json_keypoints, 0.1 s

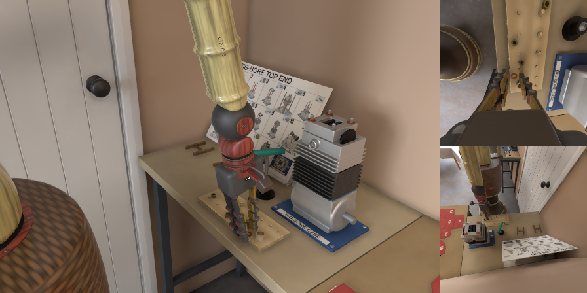R 508 -152 37, 16 -4 -99, 95 -27 16, 26. Base. Camera -58 -507 562, 71 54 -44, 61 -79 0
{"arm": {"points": [488.9, -146.5, 155.0, 485.6, -145.7, 32.8, 529.5, -158.0, 40.3]}, "base": [0.0, 0.0, 0.000]}

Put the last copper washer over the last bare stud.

{"arm": {"points": [490.0, -146.7, 146.2, 486.9, -146.0, 24.1, 530.7, -158.2, 31.6]}}
